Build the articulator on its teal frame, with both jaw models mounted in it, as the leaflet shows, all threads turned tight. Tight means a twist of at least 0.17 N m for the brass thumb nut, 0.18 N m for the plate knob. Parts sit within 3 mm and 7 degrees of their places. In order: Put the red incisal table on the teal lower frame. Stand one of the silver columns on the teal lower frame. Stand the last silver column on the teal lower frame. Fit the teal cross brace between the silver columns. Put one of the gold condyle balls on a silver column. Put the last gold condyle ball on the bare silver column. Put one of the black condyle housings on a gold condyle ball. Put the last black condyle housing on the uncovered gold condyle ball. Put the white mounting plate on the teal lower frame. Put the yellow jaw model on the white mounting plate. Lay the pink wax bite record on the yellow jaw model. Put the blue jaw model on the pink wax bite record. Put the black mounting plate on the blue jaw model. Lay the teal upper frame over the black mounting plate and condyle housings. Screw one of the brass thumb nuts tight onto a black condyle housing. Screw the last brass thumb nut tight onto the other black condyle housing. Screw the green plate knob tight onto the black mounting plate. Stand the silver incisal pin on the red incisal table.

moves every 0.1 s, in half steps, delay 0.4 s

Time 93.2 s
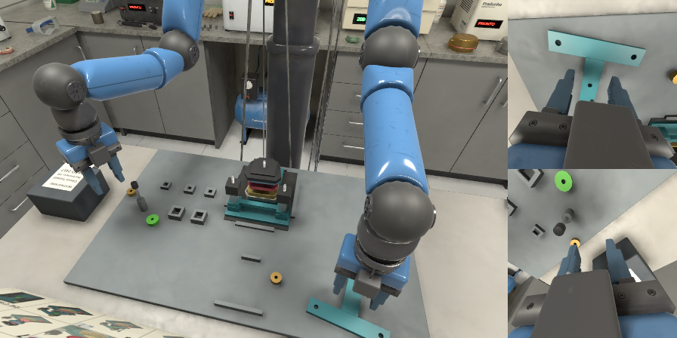C543 R422619357500600500433500426040e455574429 L547633303500600500409500542052e563556379

L500520500500498500460
L502512501500498500460
L500506500500500500460
L500500500
L500498500500500500460
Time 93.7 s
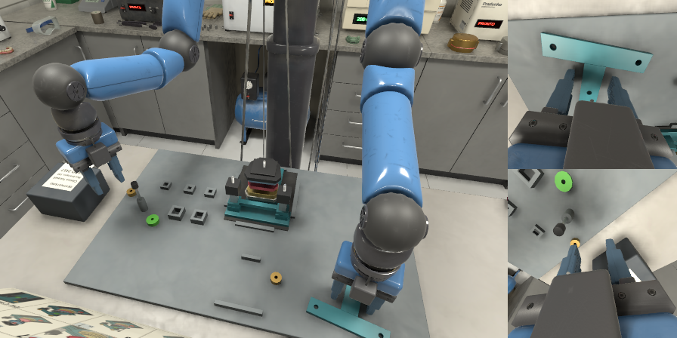C543 R422619357500600500433500426040e455574429 L547639303500600500409500542052e563555377

L500500500500500500466
hold
hold
hold
hold
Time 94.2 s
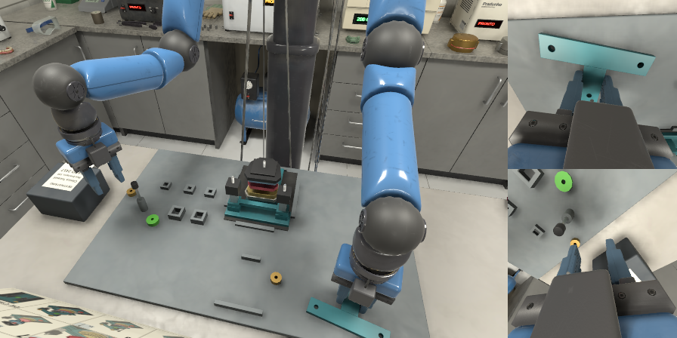C543 R422619357500600500433500426040e455574429 L547640303500600500409500542029e563553376

hold
L500480500
L501464503
L501472503
L501488503
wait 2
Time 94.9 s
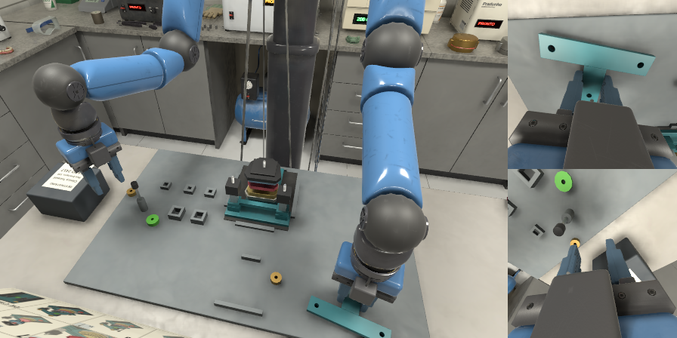C543 R422619357500600500433500426040e455574429 L547637303500600500409500542029e563554377

hold
hold
B496500500
B484500500
B472500500
B467500500
